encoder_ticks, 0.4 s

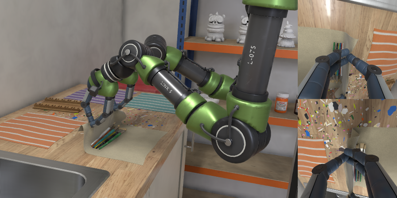R joints -25 -3 122 -21 -68 -157, 513 -79 995, 25 1 -97, -97 -1 -25, 0, tips 0 -6 144, 12 1 145, -12 3 146. L joints -23 -3 122 -21 -68 -158, 512 90 995, 25 0 -97, 97 1 25, 0, tips 0 6 146, 12 -4 147, -12 -4 147. Torso joints 697. Base. Camera 86 950 1330, 28 -92 -27, -95 -30 5
1768,2016,3432,1811,1271,258,0,0,-6,144,12,1,145,-12,3,146,1782,2010,3440,1812,1270,254,0,0,6,146,12,-4,147,-12,-4,147,697,0,0,2048

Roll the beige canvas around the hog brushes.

1769,2016,3432,1811,1271,258,0,0,11,135,12,-10,139,-12,-11,139,1782,2009,3440,1812,1270,254,0,0,-14,135,12,13,138,-12,13,139,697,0,0,2048
